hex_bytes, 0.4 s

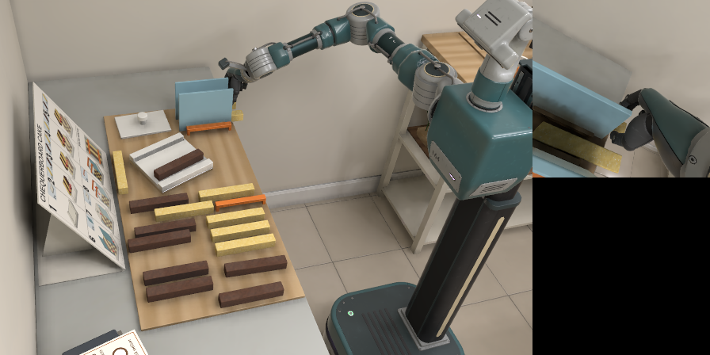R -14 1078 1500, -21 98 -5, -29 -1 96, 33, tips 15 22 124, 24 70 126, 6 71 125, -10 40 66, -22 39 59. Base. Camera 1128, 7 68 73, 100 -10 0

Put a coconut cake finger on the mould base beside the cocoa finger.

7DF8038AA800800800CB18018298008007A88018007B6800800800800800800800800800800
